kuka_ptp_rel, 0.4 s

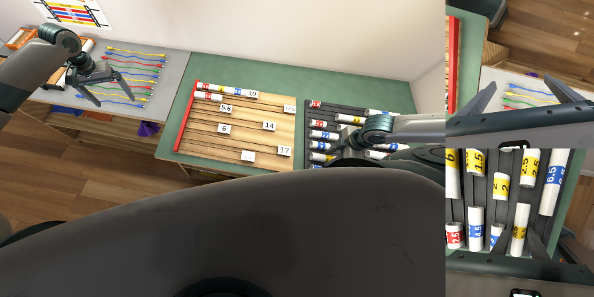R joints 39 92 -94 127 51 -48 -17, 251 -505 835, 0 0 -100, -92 39 0, 42. L joints 62 44 -66 88 70 -92 39, 648 328 948, 0 0 -100, 0 100 0, 128. Torso joints 834. Base. Head -12 68. Camera 110 -13 1534, 37 -8 -93, -21 -98 0

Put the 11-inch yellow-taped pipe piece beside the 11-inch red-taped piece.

R: PTP_REL {A1 0.30, A2 0.65, A3 0.38, A4 0.68, A5 0.81, A6 -0.44, A7 -0.58}
R: GRIP(22.0)
